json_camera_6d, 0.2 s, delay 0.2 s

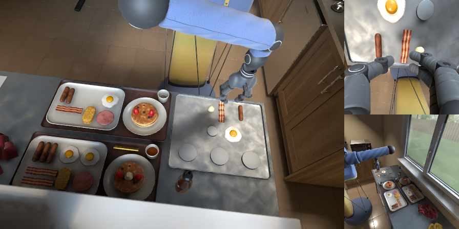R 278 -75 1010, -9 50 86, -99 -12 -4, 31, tips 0 -28 177, 15 26 178, -15 27 178. Base. Camera 938, 7 -50 -86
{"arm": {"position": [0.278, -0.075, 1.010], "rotation": [-0.081, 0.860, -0.504, -0.992, -0.117, -0.040], "gripper": 0.031, "thumb": [0.000, -0.028, 0.177], "index": [0.015, 0.026, 0.178], "middle": [-0.015, 0.027, 0.178]}, "base": [0.000, 0.000, 0.000]}

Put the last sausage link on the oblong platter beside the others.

{"arm": {"position": [0.354, -0.066, 1.040], "rotation": [-0.096, 0.858, -0.505, -0.991, -0.128, -0.028], "gripper": 0.031, "thumb": [0.000, -0.028, 0.176], "index": [0.015, 0.025, 0.178], "middle": [-0.015, 0.027, 0.178]}, "base": [0.000, 0.000, 0.001]}
